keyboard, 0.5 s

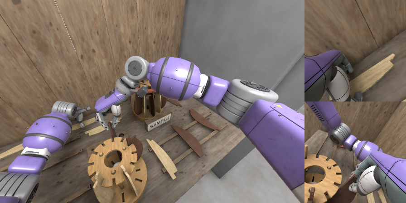R -149 330 261, -6 99 -16, -97 -9 -23, 1, tips 16 39 125, 25 54 126, 7 55 125, -10 43 56. L -411 535 448, 0 100 0, 52 0 -85, 34, tips 15 -13 109, 15 -80 110, 6 -44 74, -10 -40 66. Base. Camera 557, 0 64 77, 100 0 0

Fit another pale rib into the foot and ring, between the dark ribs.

R> f5 x1 L> f24 x7 thumb 1 -6 -3 index 1 5 -3
